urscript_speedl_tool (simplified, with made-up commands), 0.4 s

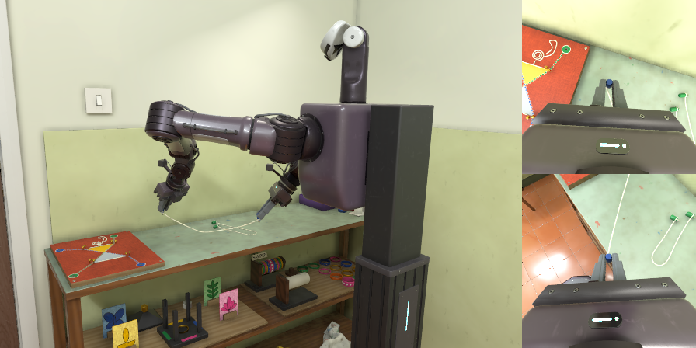R 6 402 1350, -65 76 -5, -11 -3 99, 11. L -348 403 1421, -44 80 42, 67 -2 74, 12. Base. Camera 525, 0 19 98, 100 -2 0

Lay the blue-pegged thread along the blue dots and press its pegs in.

right: speedl(in_tool([0.028, -0.073, 0.031, 0.32, -0.26, -0.34]), a=5)
right: rq_move(255)
left: speedl(in_tool([0.004, -0.027, 0.014, 0.03, 0.01, 0.02]), a=5)
left: rq_move(255)
set_base([0.000, 0.000, 0.000])
